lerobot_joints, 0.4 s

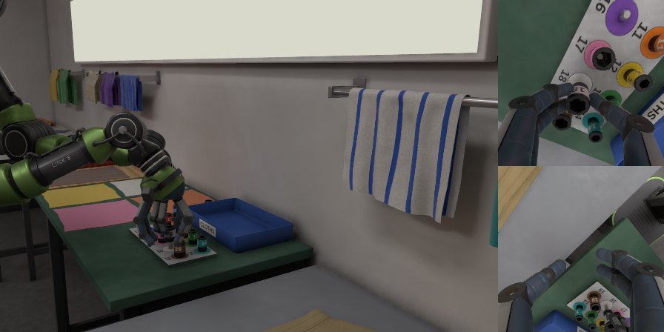R joints 22 -14 129 -12 -77 -164, 388 -372 133, 0 0 -100, -77 64 0, 38, tips 0 -28 145, 12 27 146, -12 27 146. L joints -50 24 72 -38 -84 -105, 490 -157 65, 0 0 -100, 91 42 0, 18, tips 0 17 145, 12 -17 146, -12 -18 147. Torso joints 717. Base. Camera 41 -1241 487, 53 82 -21, 84 -54 0
{"right_j1.pos": 22.4, "right_j2.pos": -13.9, "right_j3.pos": 129.1, "right_j4.pos": -11.8, "right_j5.pos": -76.7, "right_j6.pos": -163.6, "right_grip.pos": 30, "right_thumb_x.pos": 0.0, "right_thumb_y.pos": -28.0, "right_thumb_z.pos": 144.9, "right_index_x.pos": 11.5, "right_index_y.pos": 27.3, "right_index_z.pos": 146.5, "right_middle_x.pos": -11.5, "right_middle_y.pos": 26.9, "right_middle_z.pos": 146.1, "left_j1.pos": -49.7, "left_j2.pos": 24.1, "left_j3.pos": 71.7, "left_j4.pos": -38.5, "left_j5.pos": -84.5, "left_j6.pos": -105.5, "left_grip.pos": 14, "left_thumb_x.pos": 0.0, "left_thumb_y.pos": 17.3, "left_thumb_z.pos": 145.1, "left_index_x.pos": 11.5, "left_index_y.pos": -17.5, "left_index_z.pos": 146.4, "left_middle_x.pos": -11.5, "left_middle_y.pos": -18.2, "left_middle_z.pos": 146.8, "t1.pos": 716.7, "forward.pos": 0.0, "left.pos": 0.0, "turn_left.pos": 0.0}

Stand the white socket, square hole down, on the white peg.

{"right_j1.pos": 22.4, "right_j2.pos": -13.9, "right_j3.pos": 129.1, "right_j4.pos": -11.8, "right_j5.pos": -76.7, "right_j6.pos": -163.6, "right_grip.pos": 30, "right_thumb_x.pos": 0.0, "right_thumb_y.pos": -27.7, "right_thumb_z.pos": 144.8, "right_index_x.pos": 11.5, "right_index_y.pos": 27.9, "right_index_z.pos": 146.4, "right_middle_x.pos": -11.5, "right_middle_y.pos": 27.4, "right_middle_z.pos": 146.0, "left_j1.pos": -49.6, "left_j2.pos": 24.1, "left_j3.pos": 70.7, "left_j4.pos": -38.5, "left_j5.pos": -83.6, "left_j6.pos": -105.0, "left_grip.pos": 3, "left_thumb_x.pos": 0.0, "left_thumb_y.pos": 4.1, "left_thumb_z.pos": 140.1, "left_index_x.pos": 11.5, "left_index_y.pos": -7.1, "left_index_z.pos": 142.4, "left_middle_x.pos": -11.5, "left_middle_y.pos": -5.9, "left_middle_z.pos": 142.7, "t1.pos": 716.8, "forward.pos": 0.1, "left.pos": 0.0, "turn_left.pos": 0.0}
